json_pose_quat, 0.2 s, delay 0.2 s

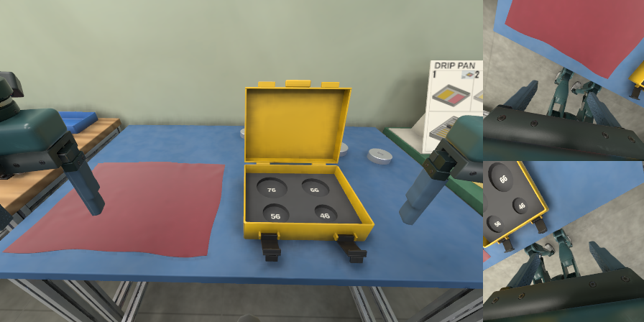R 275 -252 998, 1 0 -100, -26 -97 0, 95. L 276 249 999, -1 0 -100, 26 -97 0, 95. Base. Head 2 35. Camera 117 3 1193, 81 3 -58, 3 -100 0
{"right": {"position": [0.275, -0.252, 0.998], "rotation": [0.001, 0.991, -0.131, 0.005], "gripper": 0.095}, "left": {"position": [0.276, 0.249, 0.999], "rotation": [0.000, 0.992, 0.129, -0.003], "gripper": 0.095}, "base": [0.000, 0.000, 0.000], "head": [0.032, 0.618]}

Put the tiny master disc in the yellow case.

{"base": [0.013, 0.024, -0.006]}
